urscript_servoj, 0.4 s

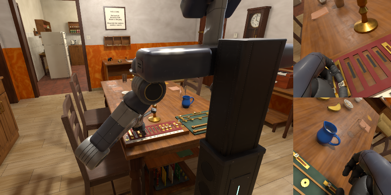R joints 72 51 -46 82 55 -83 -26, 498 -473 933, 0 0 -100, 99 15 0, 14, tips 17 27 107, 17 67 108, 6 44 74, -10 40 66, -21 40 59. L joints 91 44 -126 117 15 -52 57, 387 136 800, 0 -29 -96, -100 -1 0, 2, tips 18 -34 106, 18 -57 108, 6 -46 62, -10 -43 56, -22 -42 51. Torso joints 575. Base. Camera -449 394 1375, 88 -30 -36, -32 -95 -1
servoj([1.2586, 0.8851, -0.8026, 1.4262, 0.9600, -1.4449, -0.4464]) # right
rq_move(219) # right
set_thumb([0.017, 0.027, 0.107]) # right
set_index([0.017, 0.067, 0.108]) # right
set_middle([0.006, 0.044, 0.074]) # right
set_ring([-0.010, 0.040, 0.066]) # right
set_little([-0.021, 0.040, 0.059]) # right
servoj([1.5840, 0.7639, -2.2057, 2.0492, 0.2646, -0.9038, 0.9944]) # left
rq_move(249) # left
set_thumb([0.018, -0.034, 0.106]) # left
set_index([0.018, -0.057, 0.108]) # left
set_middle([0.006, -0.046, 0.062]) # left
set_ring([-0.010, -0.043, 0.056]) # left
set_little([-0.022, -0.042, 0.051]) # left
set_torso([0.575])
set_base([0.000, 0.000, 0.0000])

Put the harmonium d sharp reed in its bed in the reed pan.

rq_move(220) # right
set_middle([0.007, 0.044, 0.074]) # right
set_little([-0.021, 0.040, 0.060]) # right
servoj([1.6190, 0.7555, -2.2487, 2.0328, 0.2088, -0.8485, 1.0041]) # left
rq_move(255) # left
set_thumb([0.019, -0.043, 0.102]) # left
set_index([0.020, -0.047, 0.102]) # left
set_ring([-0.011, -0.042, 0.056]) # left
set_little([-0.022, -0.042, 0.050]) # left
